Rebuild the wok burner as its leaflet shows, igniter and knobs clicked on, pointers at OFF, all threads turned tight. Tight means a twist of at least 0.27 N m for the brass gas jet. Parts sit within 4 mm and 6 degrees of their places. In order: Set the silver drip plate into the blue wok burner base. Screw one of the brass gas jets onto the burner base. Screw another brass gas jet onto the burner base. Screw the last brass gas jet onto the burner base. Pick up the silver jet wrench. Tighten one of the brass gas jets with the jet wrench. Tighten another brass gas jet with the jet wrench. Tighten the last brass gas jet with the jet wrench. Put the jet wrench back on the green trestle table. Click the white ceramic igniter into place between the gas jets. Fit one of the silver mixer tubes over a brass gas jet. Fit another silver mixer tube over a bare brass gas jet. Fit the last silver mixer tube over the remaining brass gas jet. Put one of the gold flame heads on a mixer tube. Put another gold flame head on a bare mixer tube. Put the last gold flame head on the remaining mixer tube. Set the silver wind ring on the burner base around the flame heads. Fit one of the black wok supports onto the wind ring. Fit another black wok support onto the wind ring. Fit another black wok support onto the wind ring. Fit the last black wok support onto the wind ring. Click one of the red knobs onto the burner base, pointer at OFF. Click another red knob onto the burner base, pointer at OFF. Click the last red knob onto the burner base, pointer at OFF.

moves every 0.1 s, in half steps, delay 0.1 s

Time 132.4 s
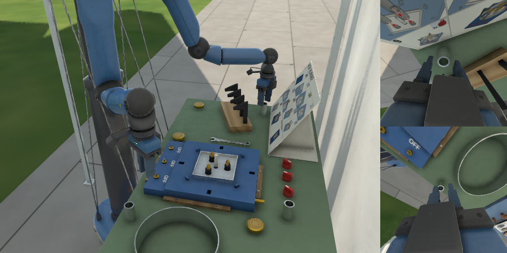C531 R464648433500600500564500423024e427613500 L585677595500600500431500428051e506606597

L500526500
L500512500
L500504500
hold
hold
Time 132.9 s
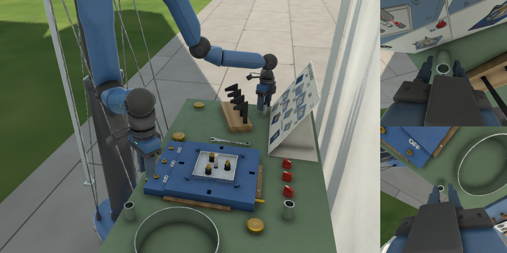C531 R464648433500600500564500423024e427613500 L584682595500600500431500428051e507605597

L500498500500500500467
hold
hold
hold
hold
hold
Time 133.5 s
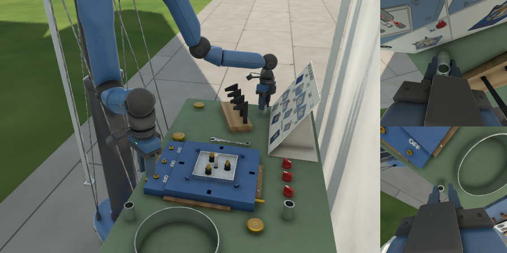C531 R464648433500600500564500423024e427613500 L585682595500600500431500428031e507605596

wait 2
L498480494500502500500
L496460480500504500500
L487454450500512500500
L475456420500520500500
L467460397500524500500
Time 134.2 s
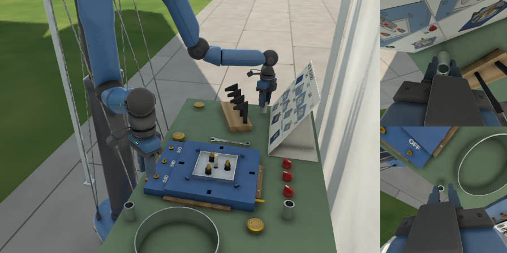C531 R465648433500600500564500423024e427613500 L582674587500600500426500433031e502607593

L461466386500528500500
L456474384498530501500
L450478386498528501500
L445480387498528501500
L443480388499530502500
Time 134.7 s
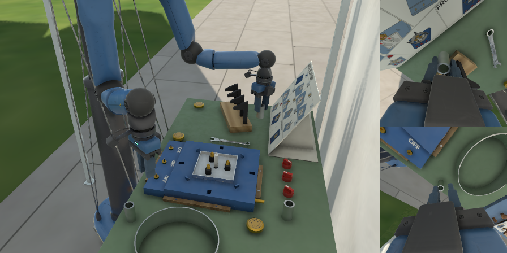C531 R465648433500600500564500423024e427613500 L570666556501600500411501454031e496609586

L439482391501530502500
L435484390500530500500
L430486394498528501500
L427484397498528501500
L423484400498530501500
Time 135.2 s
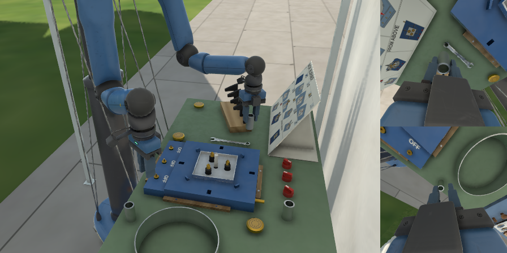C531 R465648433500600500564500423024e427613500 L554662529500600501402500478031e492608579

L420486401498530501500
L414488405498530501500
L411490408500530500500
L411492414501528502500
L415494421499526502500
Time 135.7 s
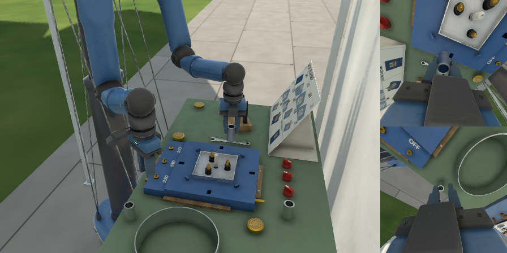C531 R464648433500600500564500423024e427613500 L529658500501600501400501510031e487606567

L432502441498520501500
L453508462498514501500
L478506482
L494500495500502500500
hold
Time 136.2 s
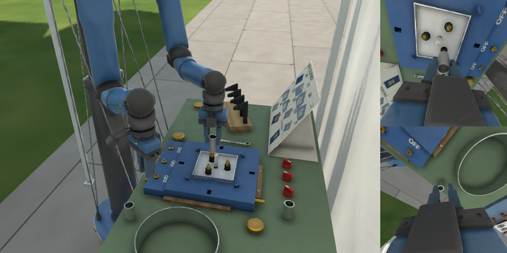C531 R464648433500600500564500423024e427613500 L516659489500600500403500523031e485605562

hold
L501504502
L500512500
L500518500
L500522500
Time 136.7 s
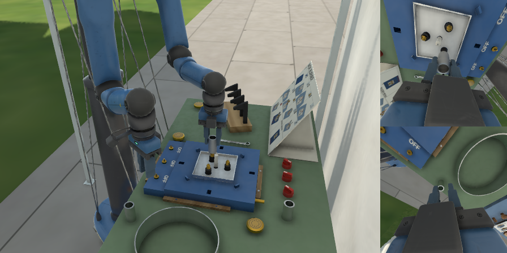C531 R464648433500600500564500423024e427613500 L516661489500600500403500524031e485605562

L501526502
L501526502
L500524500
L498524501
L498516501
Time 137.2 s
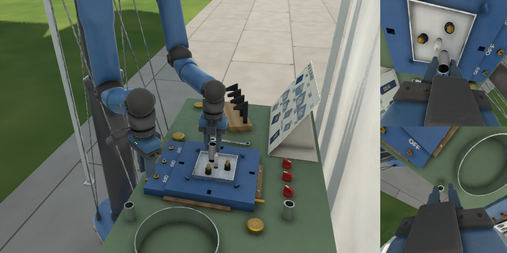C531 R464648433500600500564500423024e427613500 L516669489500600500403500524031e485605562

L500508500
L500504500
hold
hold
L500500500500500500513
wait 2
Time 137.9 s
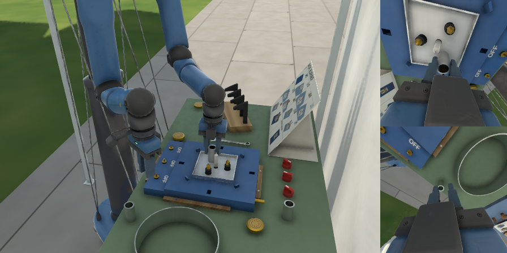C531 R464648433500600500564500423024e427613500 L516671489500600500403500524031e485605562

hold
hold
hold
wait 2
R486514496500506500500 L501478504
R470532490500512500528 L504456511500498500500
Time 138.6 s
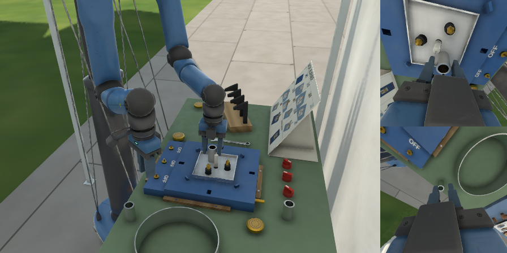C531 R464649433500600500564500423024e426613500 L516670489500600500403500524044e485605563

R454550487500518500500 L510446533500492500500
R445562483500524500500 L518444557500486500500
R447570483500522500500 L526448578500482500500
R456572486500518500500 L531454595501478502500
R472558492499512502500 L533462603502476501500
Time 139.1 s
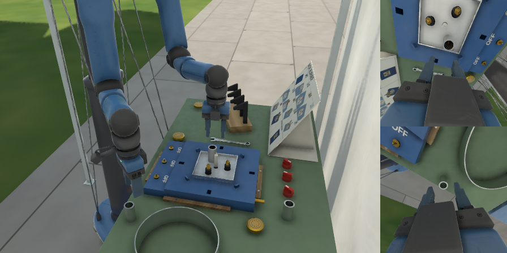C531 R452663429500600501550500413052e426613504 L520657500501600499401501514044e484608571

R486542496499506502500 L534470605502476499500
R495522497 L532476599502478499500
L528478592502480499500
L522488573502484499500
L515498550502488501500
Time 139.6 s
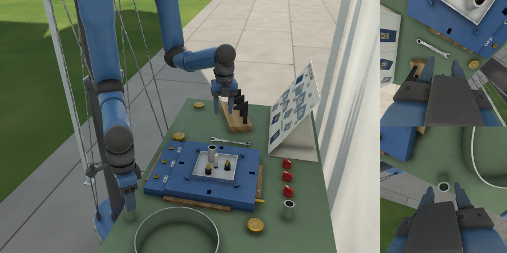C531 R448673428500600500545501410052e426613504 L529648529500600499400500491044e478612588

R500500500 L508500525
L504500505500498500500
L500500500
hold
R500502500
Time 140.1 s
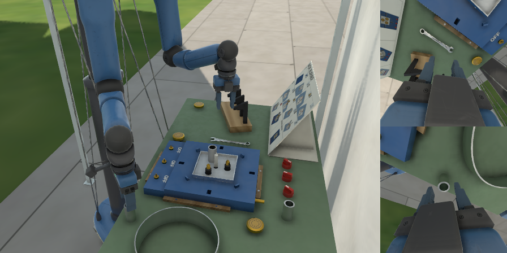C531 R448673428499600500545501410052e426613504 L530648534500600500401500487044e478612590

R501510502 L500500500
R501520502
R500532500
R499536498
R500526500
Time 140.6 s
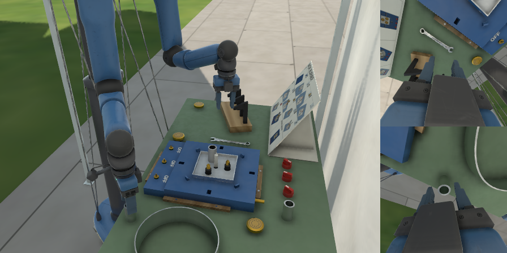C531 R449678428499600500545501410052e426613504 L530648534500600500401500487044e478612590

R500514500
hold
hold
R501500502499500498466
R501500502
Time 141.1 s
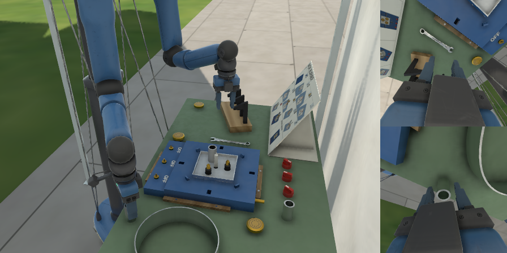C531 R449681428500600500545500410052e426613504 L530648534500600500401500487044e478612590

hold
hold
hold
hold
hold
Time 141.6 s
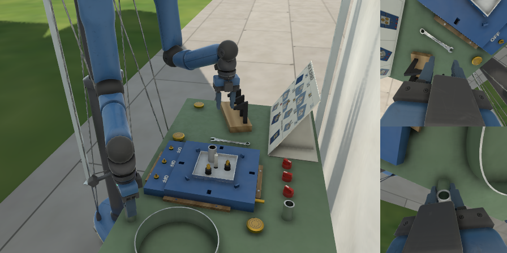C531 R449682428500600500545500410031e426613504 L530648534500600500401500487044e478612590

hold
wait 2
R503480503
R511460509500496500500
R532448522500486500500
R555448537500478500500
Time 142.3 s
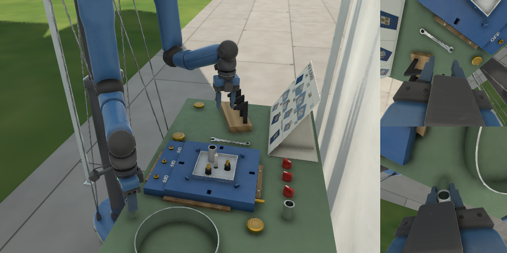C531 R452674430500600500549500413031e425612506 L530648534500600500401500487044e478612590

R575454552500470500500
R587460559500466500500
R592466562502464499500
R593472564502462499500
R595474563501462498500
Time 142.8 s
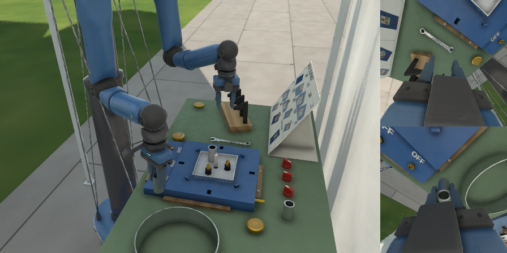C531 R475664446499600499574500433031e421612505 L530648534500600500401500487044e478612590

R595476565501462498500
R595478565502462499500
R595482565502462499500
R590486562501464498500
R583490558501468498500
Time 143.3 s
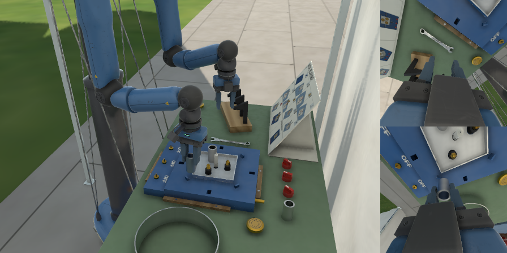C531 R501659464500600499593500463031e429613497 L531648534500600500401500487044e478612590

R563498543502474499500
R542506529500482500500
R521506514
hold
hold
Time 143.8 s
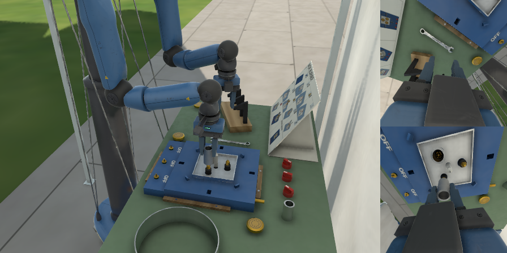C531 R511659471500600500597500476031e436612496 L531648534500600500401500487044e478612590

hold
R502504499
R502512499500498500500
R502518501
R500522500
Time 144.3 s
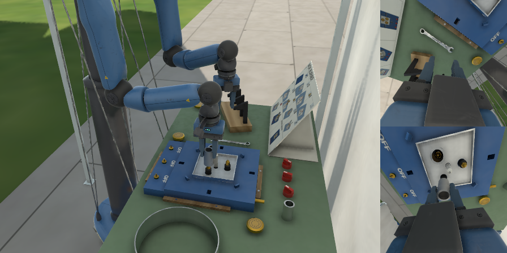C531 R512662471500600500597500477031e436612496 L531648534500600500401500487044e478612590

R498526501
R498526501
R500524500
R500522500
R500518500
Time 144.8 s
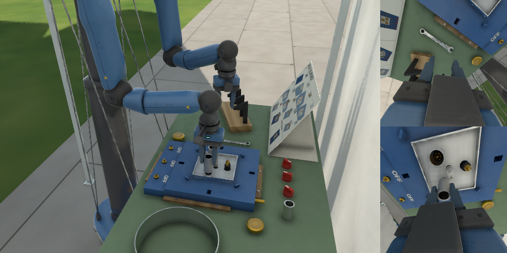C531 R511669471500600500597500477031e435612496 L530648534500600500401500487044e478612590

R500510500
hold
R500500500
hold
hold
R500500500500500500513
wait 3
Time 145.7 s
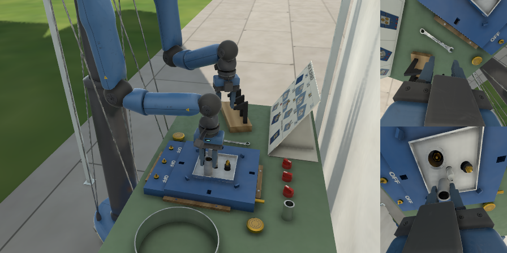C531 R511671471500600500597500477031e435612496 L530648534500600500401500487044e478612590

hold
hold
hold
hold
R499478498
R500456492500502500500
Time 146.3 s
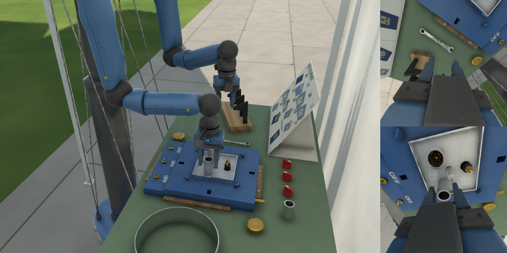C531 R511670471500600500597500477044e435612496 L531648534500600500401500487044e478612590

R502452472500508500500
R504460451500512500500
R506480423500518500500
R508500401500524500500
R508516389501528502500
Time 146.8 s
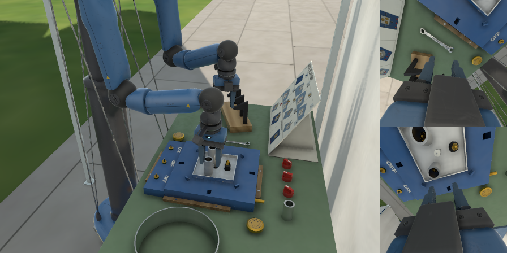C531 R512661457500600500594500465044e440612493 L530648534500600500401500487044e478612590

R507526387500528500500
R507530391500526500500
R505530400498524501500
R504528424498520501500
R504524451498512501500
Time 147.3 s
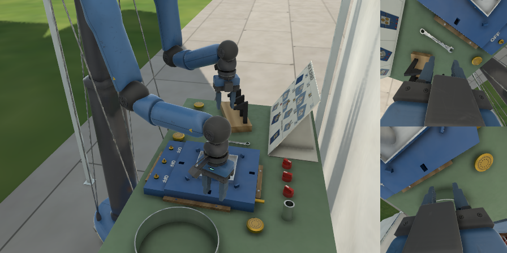C531 R514669426500600501582501442044e453607477 L531648534500600500401500487044e478612590

R503512476498506499500
R500502494
hold
hold
B500499501
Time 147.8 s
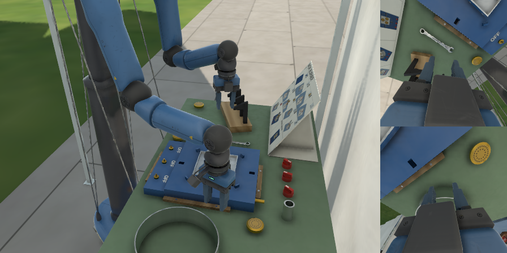C531 R515671423500600500580500440044e454606475 L530648534500600500401500487044e478612590

B500496508
B499489520
B498482534
B498475547
B498470557
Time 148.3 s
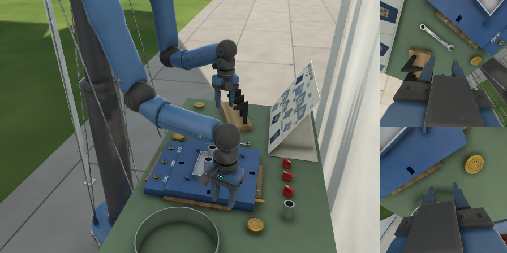C531 R524671426500600500586500448044e459606472 L529648538500600500403500477044e471612587

B498465565
B499463570
B499462572
B499464569
B498466564
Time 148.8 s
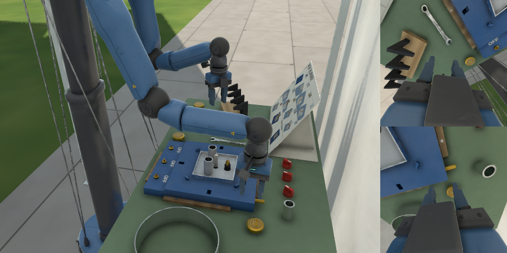C531 R547671436500600500596500473044e472606463 L522648545500600500412500453044e454612578

B498471557
B498476547
B499483533
B499490519
hold
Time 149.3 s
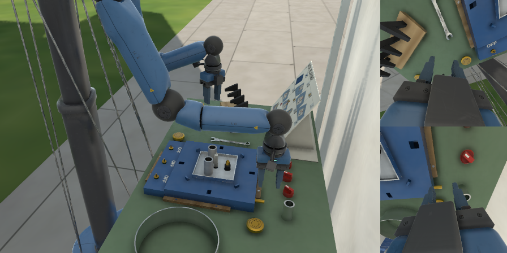C531 R559671444500600500599500488044e480606460 L518648548500600500420500440044e445612571

hold
hold
hold
hold
hold
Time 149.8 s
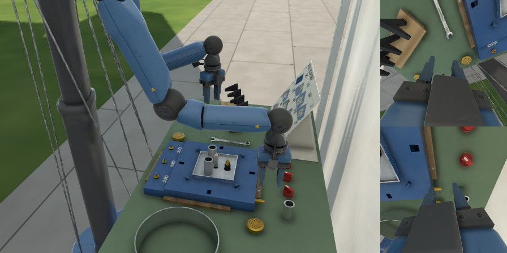C531 R559671446500600500599500488044e481606460 L518648549500600500420500439044e445612571

hold
hold
hold
R512498482500504500508
R527500461500508500500
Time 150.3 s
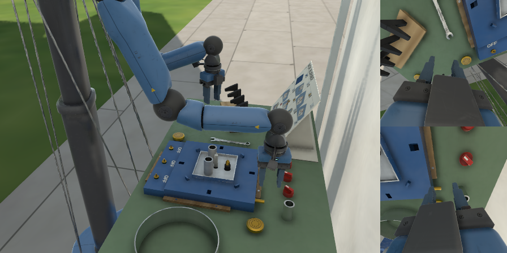C531 R560671444500600500599500487044e482605459 L518648549500600500420500440044e445612571

R542500442500512500500
R549502431500514500500
R540506442500510500500
R525510463498506500500
R512506484498504500500
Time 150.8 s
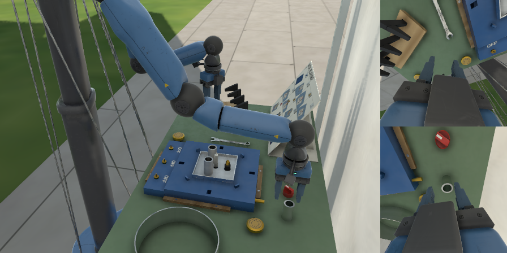C531 R571673429500600500597500477052e496597452 L518648549500600500420500440044e445612571

R503500497
hold
hold
R500512498
R500524498
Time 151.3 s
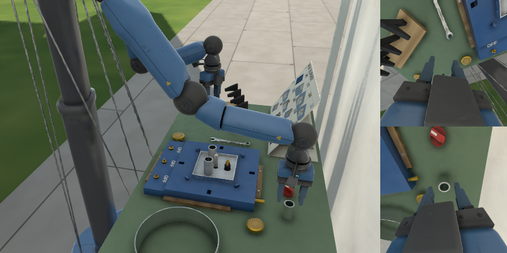C531 R571673428500600500597500477052e497596451 L518648549500600500420500440044e445612571

R500532498
R500536500
R500526500
R500512500
R500504500
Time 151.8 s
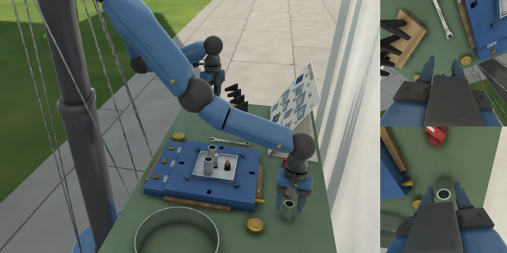C531 R571681428500600500597500477052e500593450 L518648549500600500420500440044e445612571

hold
hold
R498500502500500500466
hold
R500500500
hold
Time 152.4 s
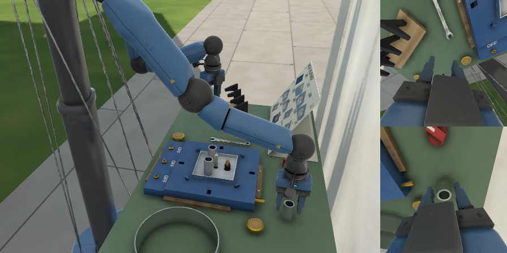C531 R571682428500600500597500477052e500593450 L518648549500600500420500440044e445612571

hold
hold
hold
hold
R497478503500502500500
R491458510500508500500
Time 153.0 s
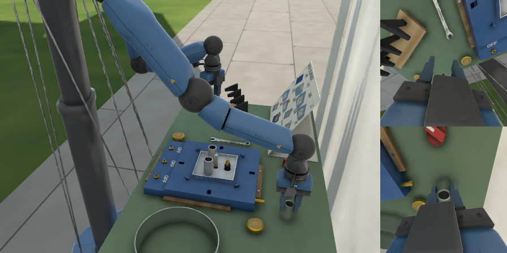C531 R571681428500600500597500477030e500593450 L518648549500600500420500440044e445612571

R475446529500522500500
R453442551500536500500
R437448570500550500500
R428456582500558500500
R423464585502562500500
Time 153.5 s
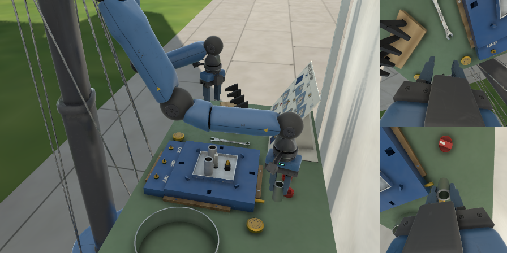C531 R560667441501600499585499447030e479606460 L518648549500600500420500440044e445612571

R423470585502564500500
R423474587502564502500
R423478587502564502500
R425482583502562500500
R431486577502556500500
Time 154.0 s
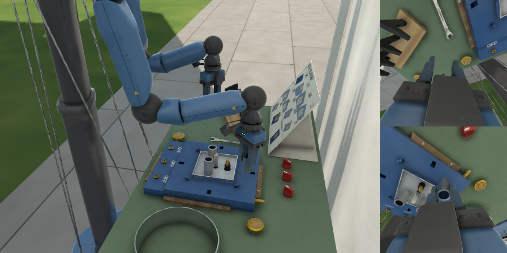C531 R539659464500600499539499408030e457612467 L518648549500600500420500440044e445612571

R448498558502542500500
R467508538502528502500
R485508519502514502500
R497502505500504500500
hold
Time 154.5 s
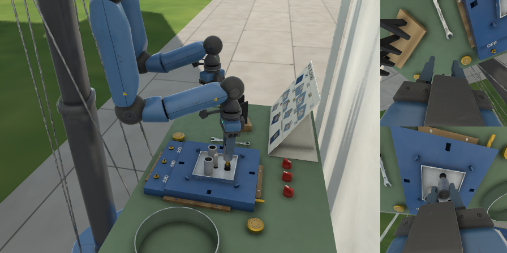C531 R529659476500600500512500401030e450613467 L518648549500600500420500440044e445612571

hold
R500504502
R502512502
R502518500
R500522500
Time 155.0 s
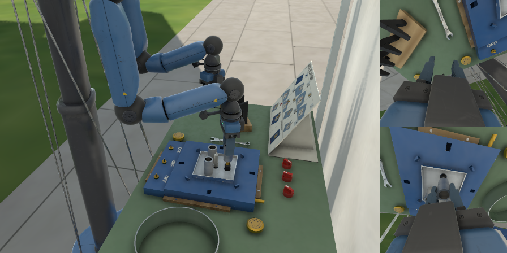C531 R529661476500600500512500401030e450613467 L518648549500600500420500440044e445612571

R498526500
R500526500
R500526500
R500524500
R498516500
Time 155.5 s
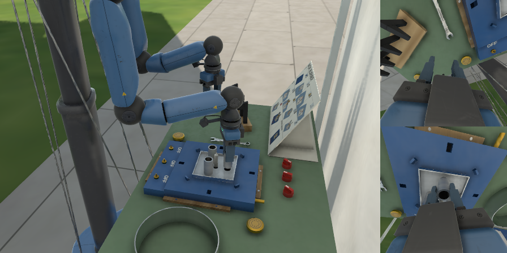C531 R529669476500600500512500401030e450613467 L518648549500600500420500440044e445612571

R498510500500502500500
hold
hold
R500500500500500500513
hold
